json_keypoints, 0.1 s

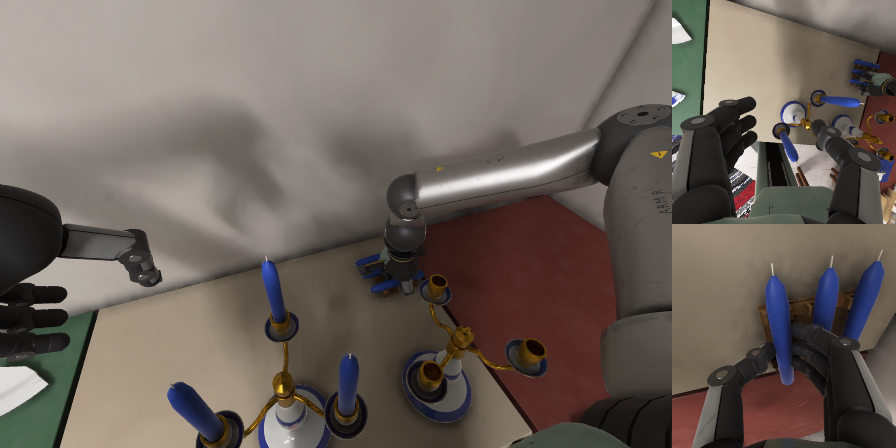R 514 -332 32, 20 -20 -96, 98 1 21, 15, tips 0 -18 144, 23 15 146, 0 15 146, -23 15 146. L 351 120 402, 32 -13 -94, 9 -98 17, 64, tips 0 42 145, 23 -40 147, 0 -40 147, -23 -40 147. Base. Camera 133 -29 621, 71 -25 -66, -34 -94 0
{"right": {"points": [489.3, -307.8, 147.4, 496.5, -331.9, 28.7, 531.1, -331.4, 36.0], "thumb": [0.0, -17.6, 144.3], "index": [23.0, 14.8, 146.3], "middle": [0.0, 15.4, 146.3], "ring": [-23.0, 14.7, 146.3]}, "left": {"points": [312.6, 135.7, 514.3, 354.8, 78.8, 408.6, 346.8, 161.6, 394.6], "thumb": [0.0, 41.7, 145.0], "index": [23.0, -39.9, 146.6], "middle": [0.0, -40.4, 146.9], "ring": [-23.0, -39.8, 146.8]}, "base": [0.0, 0.0, 0.000]}

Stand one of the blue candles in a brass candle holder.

{"right": {"points": [489.3, -307.8, 147.4, 503.9, -331.7, 30.3, 523.8, -331.4, 34.5], "thumb": [0.0, 11.7, 128.5], "index": [23.0, -0.7, 139.8], "middle": [0.0, -1.1, 139.8], "ring": [-23.0, -0.2, 140.4]}, "left": {"points": [312.5, 135.6, 514.4, 354.7, 78.7, 408.7, 346.7, 161.6, 394.7], "thumb": [0.0, 41.6, 145.0], "index": [23.0, -40.2, 146.7], "middle": [0.0, -40.7, 146.9], "ring": [-23.0, -39.3, 146.9]}, "base": [0.1, 0.0, 0.000]}
